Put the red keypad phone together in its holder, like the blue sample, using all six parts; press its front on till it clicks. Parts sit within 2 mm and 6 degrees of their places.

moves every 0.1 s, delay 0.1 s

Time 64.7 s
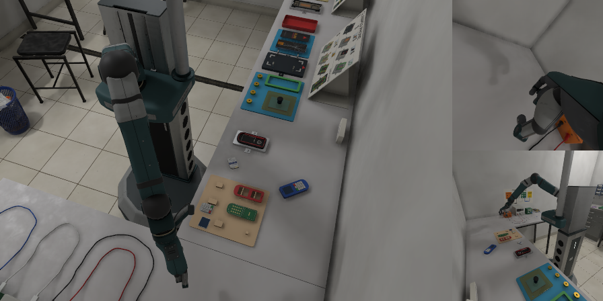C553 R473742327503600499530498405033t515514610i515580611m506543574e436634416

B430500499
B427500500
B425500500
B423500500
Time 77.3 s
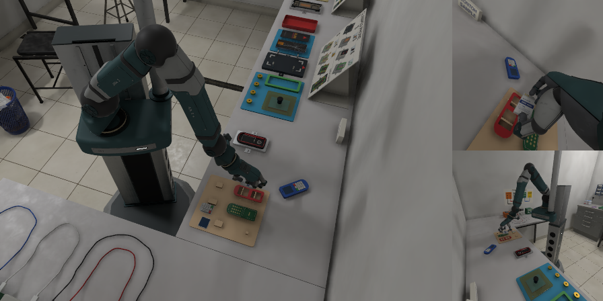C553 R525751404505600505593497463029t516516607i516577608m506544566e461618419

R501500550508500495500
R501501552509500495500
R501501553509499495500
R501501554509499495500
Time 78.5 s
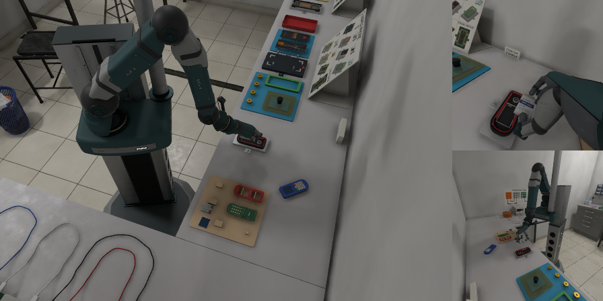C553 R526751461519590539593496465029t515517607i516578608m506544566e466621444

hold
hold
R502509508501499500500
R505519515501498500500
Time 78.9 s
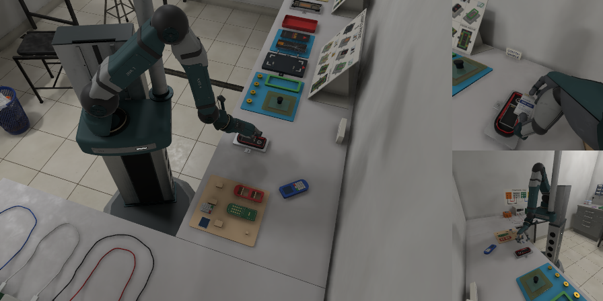C553 R526751462519590539594496465029t515517607i516578608m506544566e466621445

R506524516501498500500
R504522512501498500500
R501518507
R500515503
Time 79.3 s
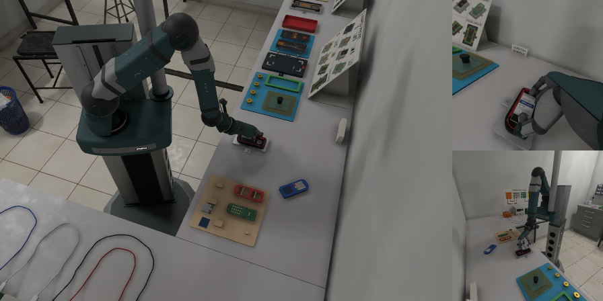C553 R528760468517590541595496468029t515517607i516578608m506545566e472629449

R500512501
R500509500
R500505500
hold
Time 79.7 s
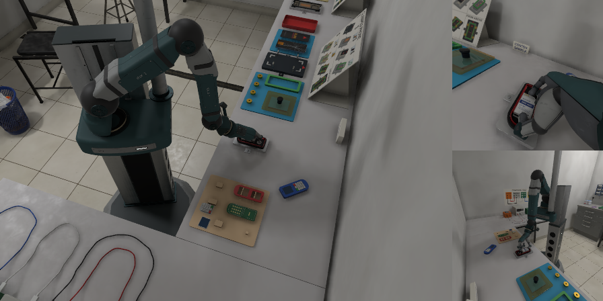C553 R528765469517589541595496468029t515517607i516578608m506544566e475634450

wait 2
R499501499500501501500
R499502498500501502500
R500502498
R500502499t501503499
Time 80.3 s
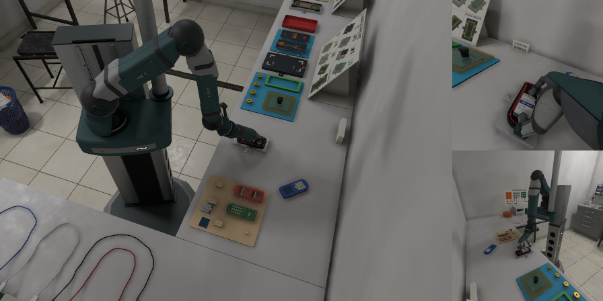C553 R528766468517590541594498467029t515517607i516578608m506545566e476634450

hold
R500501500
hold
hold
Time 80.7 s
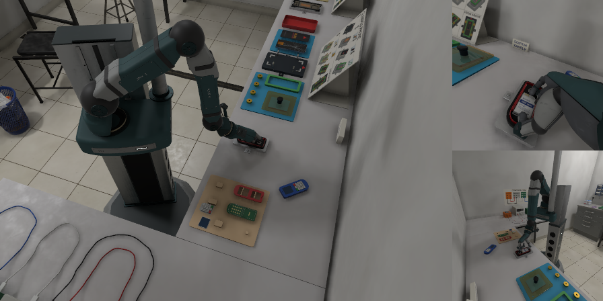C553 R528766468516590541594498467029t516517607i516578608m506545566e476635450

hold
Rt500501500i500498499
Rt499500500i500499500
Rt500498501i500502504
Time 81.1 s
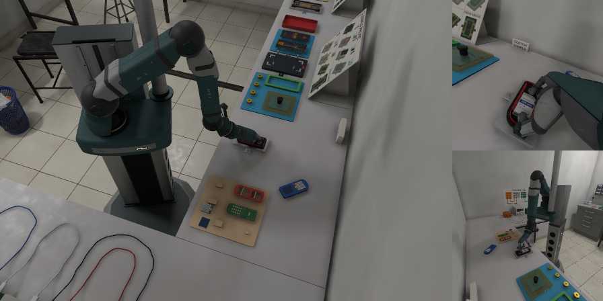C553 R528767468516590541594498467029t516517607i516578608m506545566e476635450

Rt500497501i500503505
Rt499496503i499502502m500500502
Rm500499504
hold
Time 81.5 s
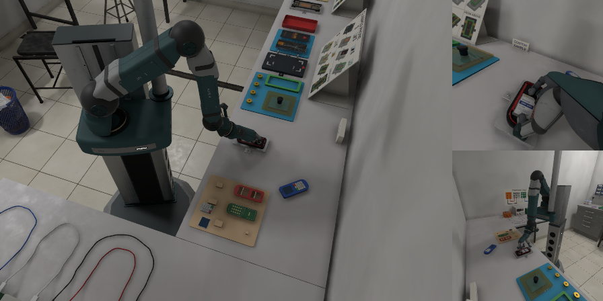C553 R528766468516590541594498467033t516514609i516580612m506544567e476635450

R499501500t499498501
Rt499497501
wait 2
R499490499t499496501
R500478498
